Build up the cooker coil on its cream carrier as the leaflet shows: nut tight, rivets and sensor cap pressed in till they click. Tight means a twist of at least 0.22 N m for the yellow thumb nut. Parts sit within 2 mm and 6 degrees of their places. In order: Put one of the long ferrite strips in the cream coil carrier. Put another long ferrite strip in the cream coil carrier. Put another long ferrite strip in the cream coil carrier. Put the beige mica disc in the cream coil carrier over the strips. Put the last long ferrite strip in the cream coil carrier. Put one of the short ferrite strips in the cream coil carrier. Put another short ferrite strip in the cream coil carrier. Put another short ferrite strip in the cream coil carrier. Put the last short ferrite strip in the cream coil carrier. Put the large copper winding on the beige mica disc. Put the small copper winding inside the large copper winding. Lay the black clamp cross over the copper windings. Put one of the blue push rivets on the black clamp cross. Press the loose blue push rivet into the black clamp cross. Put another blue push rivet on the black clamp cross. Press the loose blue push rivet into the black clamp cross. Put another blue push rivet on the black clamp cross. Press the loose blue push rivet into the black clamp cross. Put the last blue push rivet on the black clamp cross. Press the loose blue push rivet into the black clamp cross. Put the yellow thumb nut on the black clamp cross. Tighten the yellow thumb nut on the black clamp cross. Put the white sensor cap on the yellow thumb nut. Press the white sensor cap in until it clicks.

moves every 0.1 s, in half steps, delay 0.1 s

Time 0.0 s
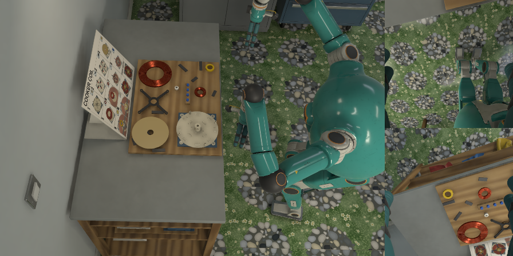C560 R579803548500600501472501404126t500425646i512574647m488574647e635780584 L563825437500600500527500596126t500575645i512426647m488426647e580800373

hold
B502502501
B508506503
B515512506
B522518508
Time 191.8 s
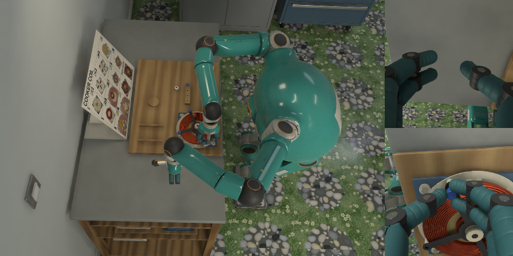C560 R530871449496600501400496501002t500490645i512508646m488509646e528804523 L497853399500600500495500600026t500522645i512479646m488479646e559793358

R500508500
R500508500
R500506500
hold
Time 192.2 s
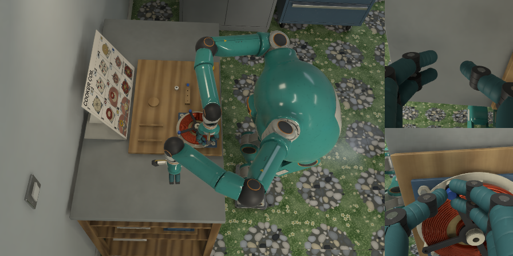C560 R530873449496600501400496501002t500490645i512508646m488509646e528805523 L497853399500600500495500600026t500522645i512479646m488479646e559793358

hold
hold
Rt500503499i500498499m500497499
Rt500499500i500499500m500500501
Rt500498500i500502500m500502500
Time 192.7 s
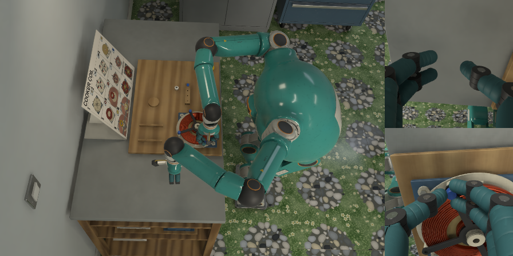C560 R530873449496600501400496501002t500490645i512508646m488509646e528805523 L496853399500600500495500600026t500522645i512479646m488479646e559793358

Rt500497500i500503500m500503500
Rt500497500i500504500m500504500
Rm500503500
Rt500499500
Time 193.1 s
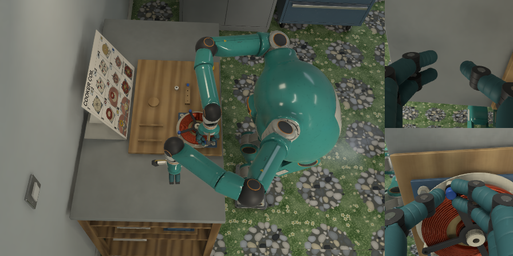C560 R530873449496600501400496501008t500487645i512511646m488511647e528805523 L496853399500600500495500600026t500522645i512479646m488479646e559793358

Ri500502500m500501500
Rt500499500m500501500
R500498500m500501500
R500492500499500498500m500501500
R500480500498500492500
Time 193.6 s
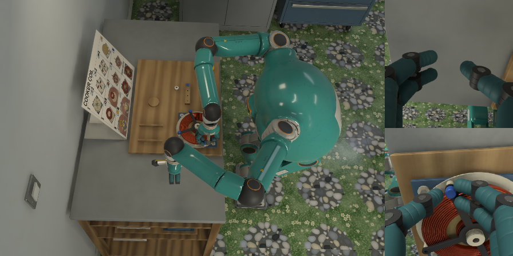C560 R530873449496600501400496501012t500485645i512514646m488514647e528805523 L496853399500600500495500600026t500522645i512479646m488479646e559793358

R487478500498500492500
R468488499
R468500497
R485508498
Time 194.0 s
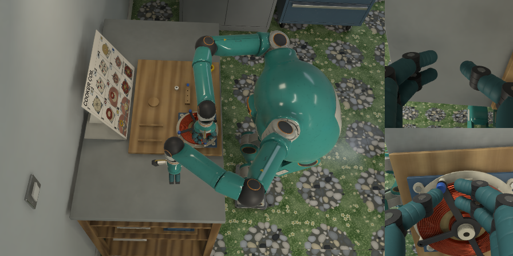C560 R526869449500600500400500501012t500485645i512514646m488514647e527805524 L496853399500600500495500600026t500522645i512479646m488479646e559793358

R498512501
R500510500
R500510500
R500514500
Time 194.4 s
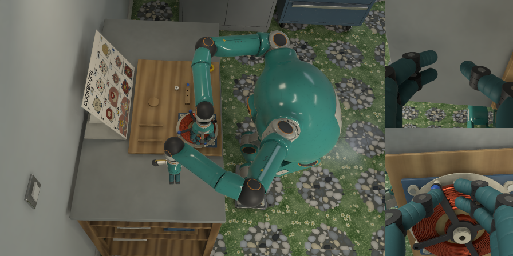C560 R525871449500600500400500501012t500485645i512514646m488514647e527806524 L497853399500600500495500600026t500522645i512479646m488479646e559793358

R498516501
R498514501t500498502
Rt500497502
hold
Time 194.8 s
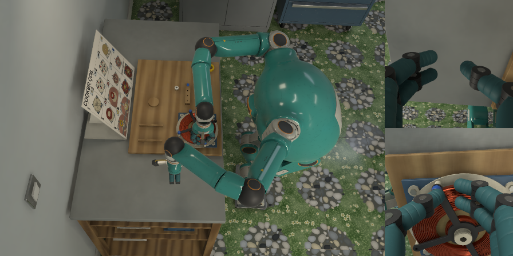C560 R525872449500600500400500501010t500487644i512514646m488514647e527807524 L497853399500600500495500600026t500522645i512479646m488479646e559793358

Rt500496502
R498508501t500495503i500501500m500501500
R498500501t500494503
R498492501e502488499
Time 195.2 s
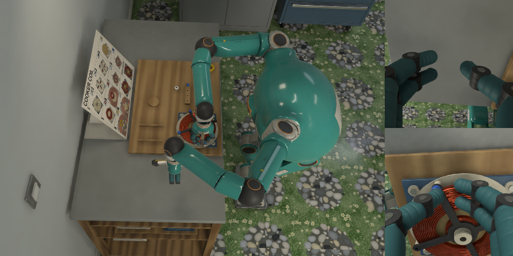C560 R525871449500600500400500501011t500486645i512514646m488514647e527806524 L497853399500600500495500600026t500522645i512479646m488479646e559793358

R500482500t500495502e502484501
R496478516t500499500e499486517
R492482544t500502499e494486543
R488486572e492484571
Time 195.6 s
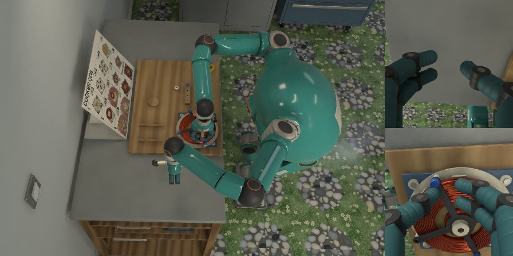C560 R524868451500600500400500501017t500481647i512515646m488515647e527804525 L497853399500600500495500600026t500522645i512479646m488479646e559793358

R482492597t500502499
R480498610
R479500612
R480500610
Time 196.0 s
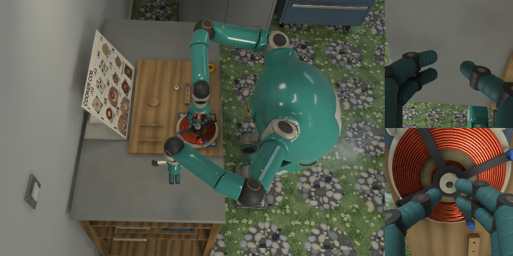C560 R520866473499600499400499501015t500483646i512515646m488515647e526802545 L496853399500600500495500600026t500522645i512479646m488479646e559793358

R480500610e523494606
R481500612
R481500612
R478502611
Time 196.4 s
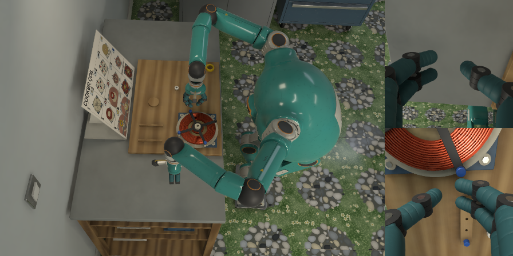C560 R516866498499600499400499501014t500483646i512515646m488515647e531802569 L496853399500600500495500600026t500522645i512479646m488479646e559792358

R478502611
R480506608
R481512599e549502569
R486520575e540504551
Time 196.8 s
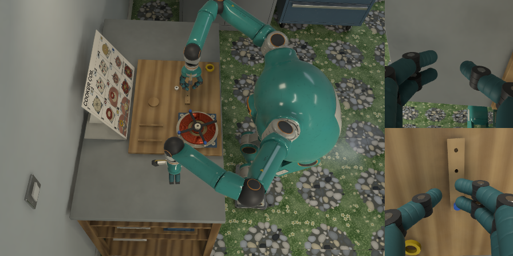C560 R512867523500600499400500501014t500483646i512515646m488515647e542803589 L496853399500600500495500600026t500522645i512479646m488479646e559792358

R492532544e521514527
R495530520e508512512
R498514507500500500500
R500502500
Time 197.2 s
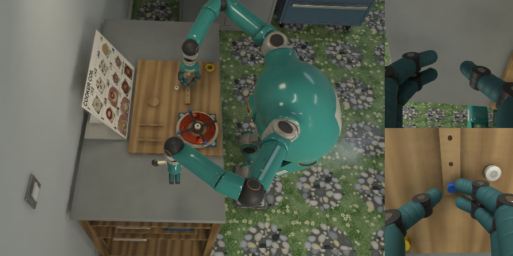C560 R510873532500600500400500501014t500483646i512515646m488515647e547805597 L496853399500600500495500600026t500522645i512479646m488479646e559793358

hold
hold
R498506499
R498514501
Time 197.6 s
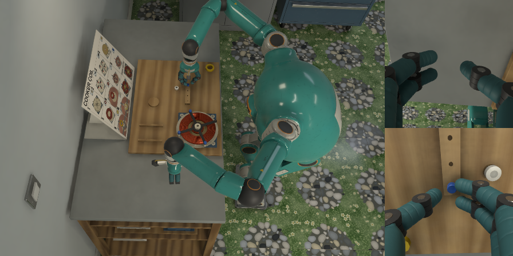C560 R510873532500600500400500501014t500483646i512515646m488515647e547805597 L496853399500600500495500600026t500522645i512479646m488479646e559792358

R500520500
R502522499
R500514500
R500504500
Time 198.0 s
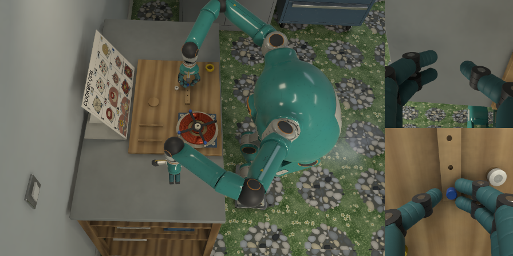C560 R510877532500600500400500501014t500483646i512515646m488515647e547808597 L496853399500600500495500600026t500522645i512479646m488479646e559792358

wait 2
Rt500505500i500496500m500495500
Rt500506500i500495500
Rt500506500m500495500
Rt500506500i500495500m500494500
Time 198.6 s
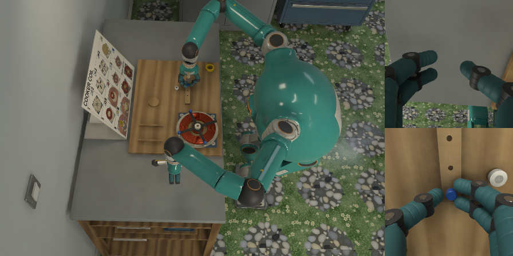C560 R510877532500600500400500501009t500487646i512513647m488512647e547808597 L496853399500600500495500600026t500522645i512479646m488479646e559792358

Rt500501500i500495500m500499500
Ri500495500
Rt500504498i500499499m500496498
Rt500509496i500498498m500494497
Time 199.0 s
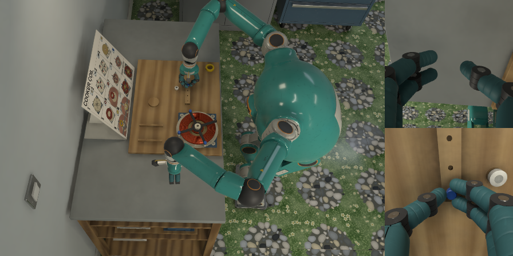C560 R510877532500600500400500501004t500488647i512509647m488511647e547808597 L496853399500600500495500600026t500522645i512479646m488479646e559792358

Rt500508497m500495498
hold
Rt500505498i500497499m500495498
hold
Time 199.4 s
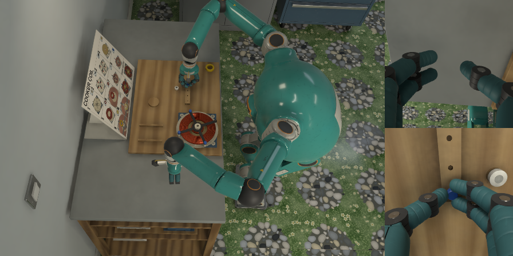C560 R510877532500600500400500501002t500491645i512509646m488510647e547808597 L496853399500600500495500600026t500522645i512479646m488479646e559792358

Rm500494498
hold
Ri500496499
Rt500506498
R500494500
R500486500
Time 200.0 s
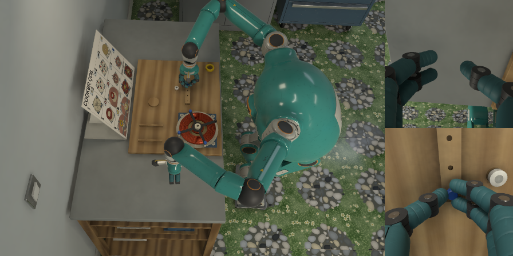C560 R510877532500600500400500501002t500491646i512509647m488510647e547808597 L496853399500600500495500600026t500522645i512479646m488479646e559792358

R500482500i500496498
R501478498
R513468480
R527460457
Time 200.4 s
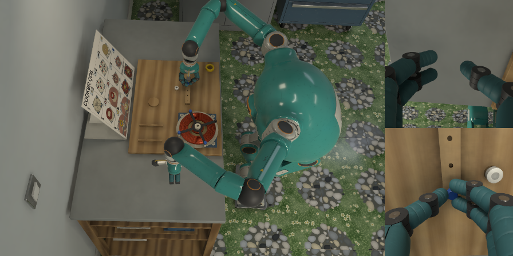C560 R510873531500600500400500501001t500491646i512508646m488510647e547806597 L496853399500600500495500600026t500522645i512479646m488479646e559792358

R544468429502500499500e469476459
R558480406
R564490398
R564496398
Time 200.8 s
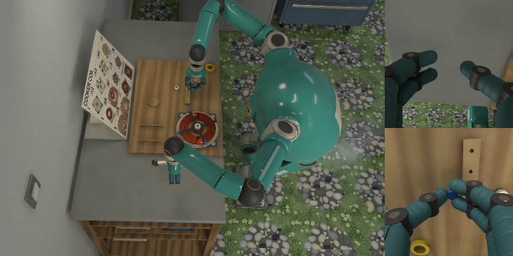C560 R519867516500600500400500501001t500491646i512508646m488510647e541802588 L497853399500600500495500600026t500522645i512479646m488479646e559793358

R564500398
R564500398e461488401
R559500403
R554504413t500507497m500493497
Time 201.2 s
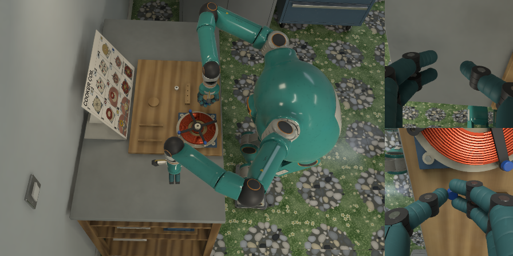C560 R533866493499600500400499501001t500491646i512508646m488510647e531800568 L496853399500600500495500600026t500522645i512479646m488479646e559793358

R538512439
R521518465
R510514485
hold
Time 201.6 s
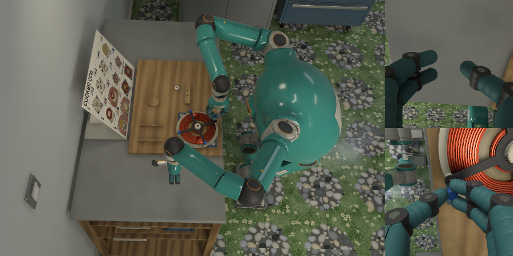C560 R542869479499600500400499501001t500491646i512508646m488510647e527800552 L496853399500600500495500600026t500522645i512479646m488479646e559793358

hold
hold
R500502500498500501500
R500504500497500503500
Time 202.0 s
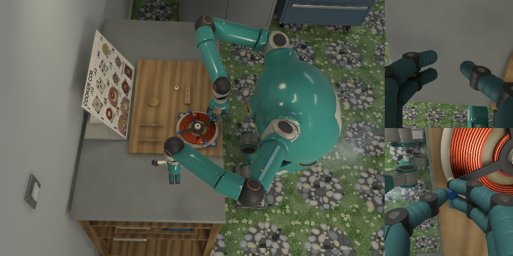C560 R543869478499600500400499501001t500491646i512508646m488510647e527801551 L496853399500600500495500600026t500522645i512479646m488479646e559793358

R498506501497500503500
R500508500
R500508500
R500508500
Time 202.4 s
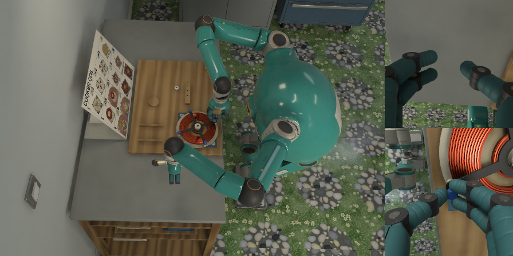C560 R542871478498600498400498501001t500491646i512508646m488510647e527802552 L496853399500600500495500600026t500522645i512479646m488479646e559793358

R500510500
R500510500
R500508500
hold
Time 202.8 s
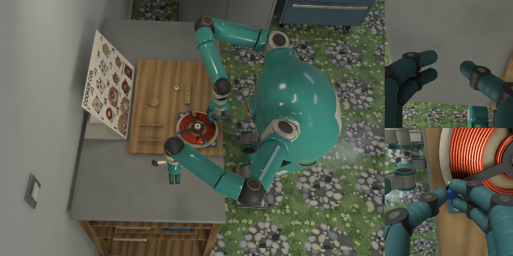C560 R542873478498600498400498501001t500491646i512508646m488510647e526803552 L496853399500600500495500600026t500522645i512479646m488479646e559793358

hold
hold
Rt500503499i500498499m500497499
Rt500499500i500499500m500499500
Rt500498500i500502500m500502500
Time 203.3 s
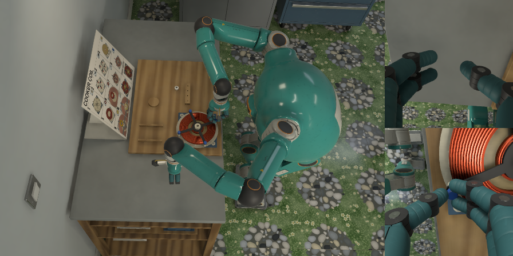C560 R542873478498600498400498501001t500491646i512509646m488510647e526803552 L496853399500600500495500600026t500522645i512479646m488479646e559793358

Rt500497500i500503500m500503500
Rt500497500i500505500m500504500
Rt500496500i500505500m500504500
hold
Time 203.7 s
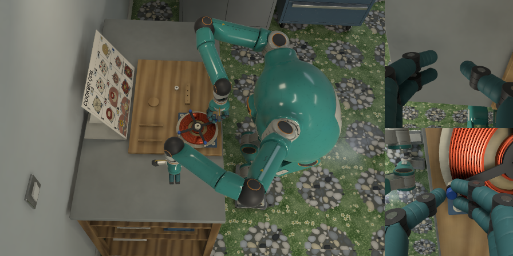C560 R542873478498600498400498501007t500488646i512511646m488513647e526803552 L496853399500600500495500600026t500522645i512479646m488479646e559793358

Ri500501500m500501500
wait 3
R500498500
R500492500i500501500
R498482499503500497500
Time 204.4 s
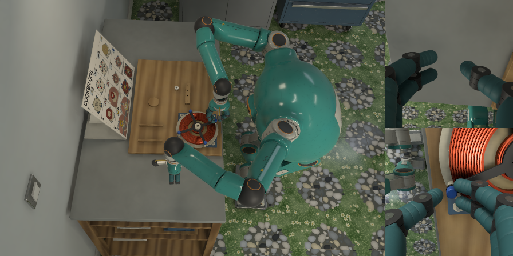C560 R542873478498600498400498501013t500485646i512514646m488515647e526803552 L496853399500600500495500600026t500522645i512479646m488479646e559793358

R487480498
R470490498501500498500
R466500499
R483506499
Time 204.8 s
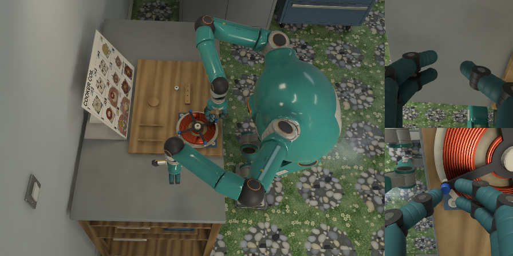C560 R539870478500600499400500501013t500485646i512515646m488515647e527802552 L497853399500600500495500600026t500522645i512479646m488479646e559793358

R498510499
R502510499
R500510500
R498514501t500499500
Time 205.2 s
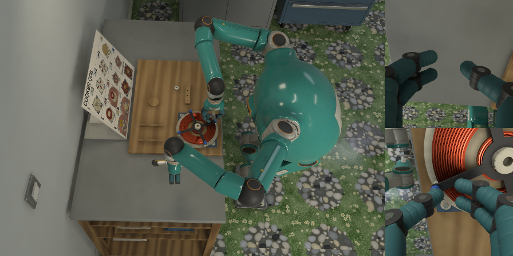C560 R537871478500600499400500501012t500485646i512515646m488515647e526803552 L497853399500600500495500600026t500522645i512479646m488479646e559793358

R498516501t500498500
hold
Rt500497501
Rt500497502
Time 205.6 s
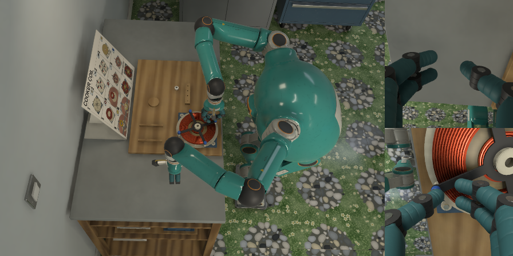C560 R537872478500600499400500501012t500486644i512515646m488515647e526804552 L497853399500600500495500600026t500522645i512479646m488479646e559793358

hold
R498506501t500486502i500509500m500509499
R498498501t500474502i500518501m500517500
R501490502t500470501i500518501m500518500
R502482501i500513500
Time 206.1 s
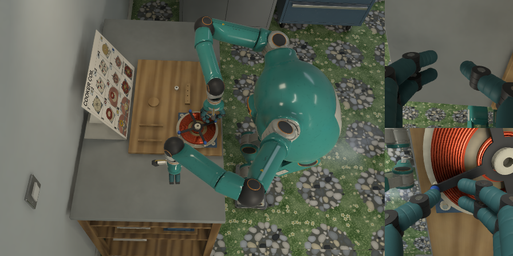C560 R537871478500600500400500501027t500477645i512521647m488521647e526804552 L496853399500600500495500600026t500522645i512479646m488479646e559793358

R501478516t500497499e507478517
R499482546t500506500
R500488577500498500500
R500494600
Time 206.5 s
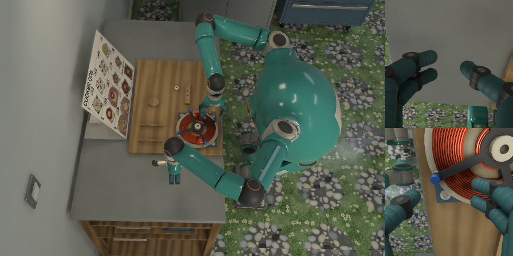C560 R537867483500600499400500501056t500460645i512534647m488533647e528800557 L496853399500600500495500600026t500522645i512479646m488479646e559793358

R500498613t500502500
R501500616500498500500
R501500616e570498617
R500500615502498499500e580496608
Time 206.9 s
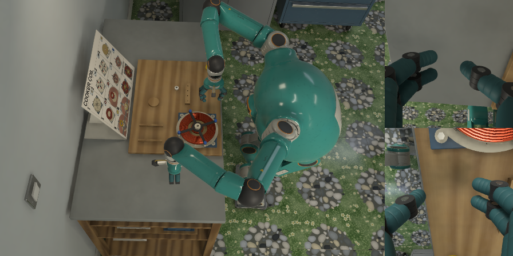C560 R537867507500600499400500500052t500464646i512534647m488534647e537801582 L496853399500600500495500600026t500522645i512479646m488479646e559793358

R500500615502498499500e592494600
R499502617
R498502615500498500500
R498504615
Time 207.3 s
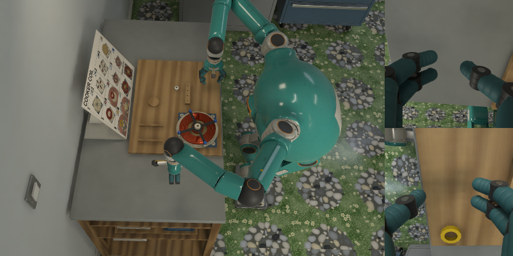C560 R537867533500600499400500498052t500465646i512534647m488534647e558800605 L496853399500600500495500600026t500522645i512479646m488479646e559793358

R498514609502498501500
R500526598
R501536575502498499500
R499544540
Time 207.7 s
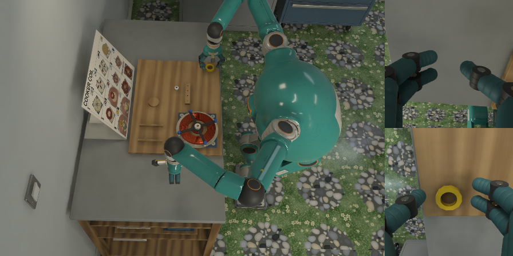C560 R537870557500600499400500497052t500465646i512534647m488534647e582800617 L497853399500600500495500600026t500522645i512479646m488479646e559792358

R498536515
R499516502
hold
hold
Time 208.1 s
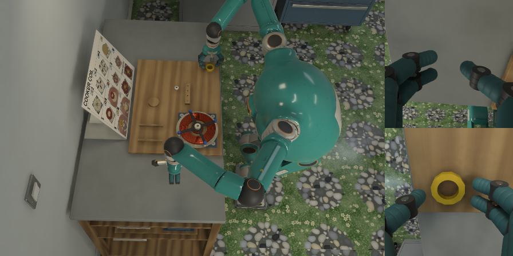C560 R537877563500600500400500496052t500465646i512534647m488534647e585801618 L496853399500600500495500600026t500522645i512479646m488479646e559792358

hold
R503506503500498500500
R504512505500496500500
R503518503
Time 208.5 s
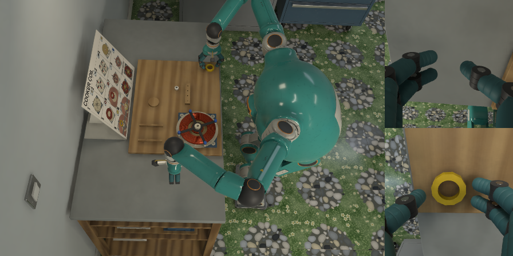C560 R538878563500600500400500495052t500465646i512534647m488534647e585801618 L496853399500600500495500600026t500522645i512479646m488479646e559792358

R502518501
R500512500
hold
hold
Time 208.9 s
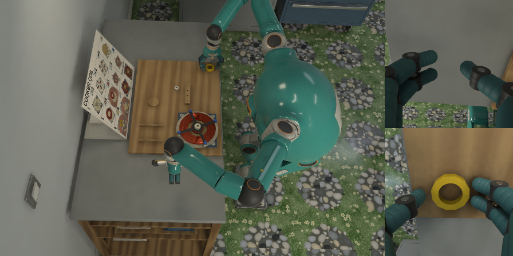C560 R538881563500600500400500495052t500465646i512534647m488534647e585802618 L496853399500600500495500600026t500522645i512479646m488479646e559792358

R500500500
Rt500504500i500496500m500495500
Rt500505500i500495500
Rt500505500i500495500m500495500
Rt500505500i500495500m500494500
Rt500506500i500495500m500494500
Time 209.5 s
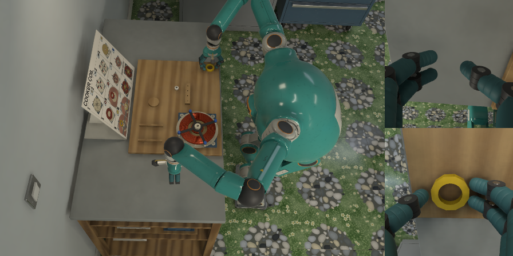C560 R538881563500600500400500495044t500469646i512530647m488530647e585802618 L496853399500600500495500600026t500522645i512479646m488479646e559792358

Rt500506500i500495500m500494500
Rt500500499i500495500m500499500
Rt500504499i500498500m500497499
Rt500508498i500495499m500493498
Rt500513497i500493498m500491498
Rt500513496m500491497
Rt500513496i500492497m500490497
